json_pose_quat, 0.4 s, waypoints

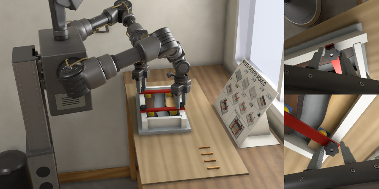R 579 -27 987, 1 0 -100, 82 57 0, 42. L 441 206 988, 0 0 -100, 71 70 0, 42. Base. Camera -15 -1609 1904, 22 86 -45, 96 -26 -4
{"right": {"position": [0.579, -0.027, 0.987], "rotation": [0.003, 0.461, 0.887, 0.001], "gripper": 0.042}, "left": {"position": [0.441, 0.206, 0.988], "rotation": [0.002, 0.386, 0.922, 0.001], "gripper": 0.042}, "base": [0.000, 0.000, 0.000]}

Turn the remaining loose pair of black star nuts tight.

{"right": {"position": [0.579, -0.028, 0.988], "rotation": [0.003, 0.463, 0.886, 0.001], "gripper": 0.002}, "left": {"position": [0.440, 0.206, 0.987], "rotation": [0.001, 0.388, 0.922, 0.000], "gripper": 0.002}, "base": [0.000, 0.000, 0.001]}
